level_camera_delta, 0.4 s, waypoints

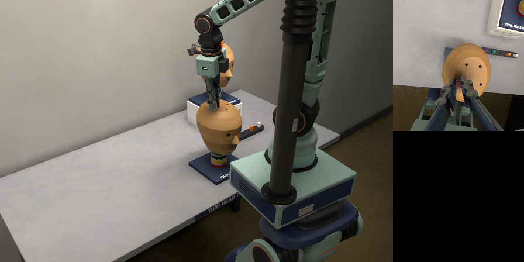R 50 575 1165, 6 99 11, 47 -13 88, 13. Base. Camera 851, -1 50 86, 100 1 0

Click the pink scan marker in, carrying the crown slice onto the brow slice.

R502503502488500506487 B500500500
